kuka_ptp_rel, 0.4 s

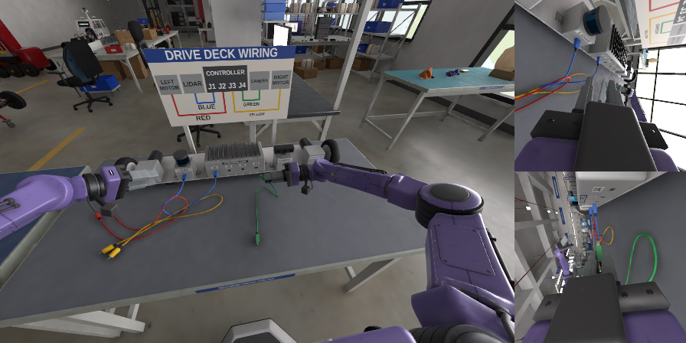R joints 92 49 64 79 26 -61 -13, 597 -129 893, 15 97 -21, 13 -23 -97, 11. L joints 147 78 31 112 -35 -33 30, 564 258 992, 60 -65 -47, -1 -58 81, 27. Torso joints 657. Base. Camera 132 -13 1378, 72 -12 -68, -16 -99 0

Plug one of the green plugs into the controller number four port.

R: PTP_REL {A1 -11.62, A2 3.74, A3 12.75, A4 6.24, A5 14.47, A6 20.66, A7 -19.92}
R: GRIP(0.0)
